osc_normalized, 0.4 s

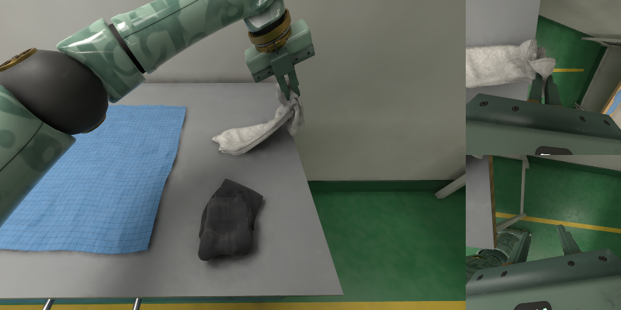R 466 -358 327, 18 2 -98, 36 -93 4, 52. L 647 -129 269, 10 -48 -87, -3 -88 48, 7. Base. Head 0 48. Camera 269 0 486, 67 0 -74, 0 -100 0

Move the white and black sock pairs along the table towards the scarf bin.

[0.000, 0.000, 0.000, 0.000, 0.000, 0.000, 0.05, -0.005, -0.098, -0.186, -0.060, 0.032, -0.012, 1.00, 0.000, 0.000, 0.000, 0.000, 0.000]
